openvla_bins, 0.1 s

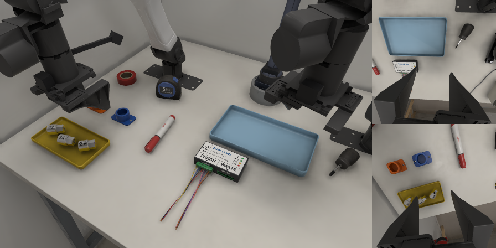R -204 -55 626, 7 72 69, 81 36 -46, 75. L 236 -19 529, -3 71 70, 74 48 -46, 75. Camera 511, 0 -74 -68

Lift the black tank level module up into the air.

138 127 128 129 133 128 255 123 133 131 126 135 146 255
